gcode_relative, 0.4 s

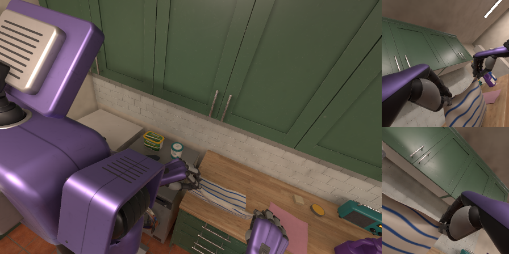R 415 -827 350, 84 -10 -53, 52 -9 85, 0, tips 27 68 217, 36 90 220, 7 86 219, -22 88 213, -49 92 191. L 417 -494 352, 44 -67 -60, -41 44 -80, 0, tips 25 -69 219, 38 -90 220, 7 -89 219, -22 -88 213, -48 -92 191. Camera -120 -542 1105, 78 22 -58, 39 -90 18

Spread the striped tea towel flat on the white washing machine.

T1 G91 G1 X0.0 Y-0.3 Z3.3
T2 G91 G1 X0.1 Y-0.2 Z3.0
